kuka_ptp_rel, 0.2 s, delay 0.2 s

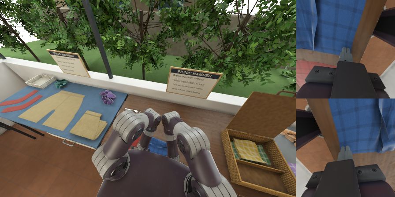R joints -33 68 39 107 1 -34 -56, 203 -99 24, 1 -1 -100, 100 -3 1, 3. L joints -28 48 70 84 -1 -22 -63, 214 107 24, 0 -1 -100, -100 2 0, 0. Torso joints 888. Base. Head 15 48. Camera 18 21 962, 64 17 -74, 26 -97 0

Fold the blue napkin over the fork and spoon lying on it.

R: PTP_REL {A1 0.90, A2 0.35, A3 0.19, A4 -0.22, A5 -0.01, A6 -0.33, A7 -0.89}
R: GRIP(28.0)
L: PTP_REL {A1 1.42, A2 0.46, A3 0.21, A4 -0.28, A5 0.00, A6 -0.39, A7 -1.42}
L: GRIP(28.0)
